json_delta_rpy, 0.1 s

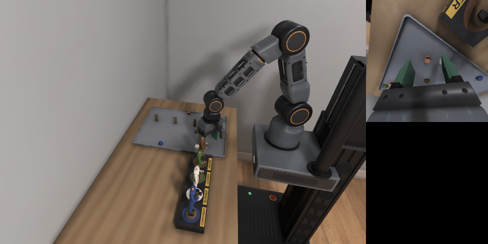R 390 114 54, 0 0 -100, 70 72 0, 61. Base. Camera 361 884 683, 15 -80 -58, -98 -21 3

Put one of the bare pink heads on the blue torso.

{"arm": {"position": {"x": -0.4, "y": 0.3, "z": -2.9}}}
